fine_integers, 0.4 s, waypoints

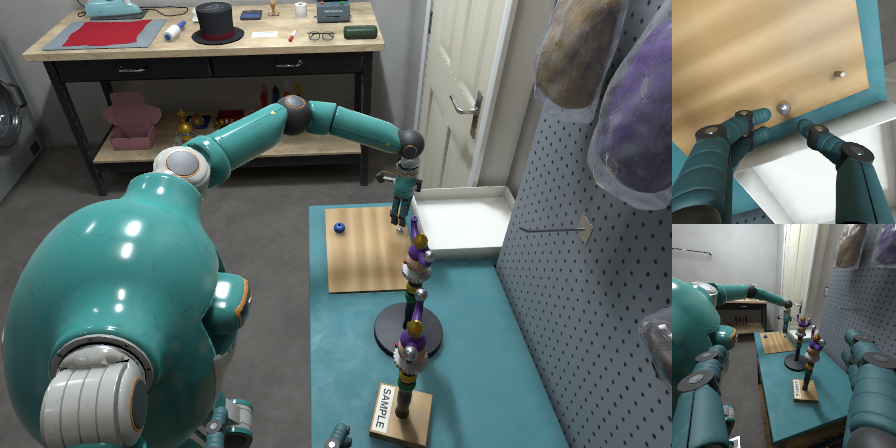R 266 -306 410, 32 95 -7, 94 -31 13, 126, tips 0 -75 146, 12 74 147, -12 74 147. L 560 455 72, 0 0 -100, 46 89 0, 29, tips 0 23 146, 12 -22 147, -12 -23 146. Base. Camera 323 -564 934, 4 76 -65, 100 -6 -1
26615,-30620,41050,-14580,-11992,-14868,12610,0,-7490,14558,1152,7363,14674,-1152,7363,14674,55971,45463,7193,7488,30500,-43,2870,0,2344,14562,1152,-2221,14669,-1151,-2251,14644,0,0,0

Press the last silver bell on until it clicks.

26620,-30616,41050,-14581,-11993,-14868,12610,0,-7487,14559,1151,7361,14675,-1152,7360,14675,55819,45631,3142,7488,30501,-39,2879,0,2339,14567,1151,-2267,14671,-1151,-2241,14649,21,-6,-3
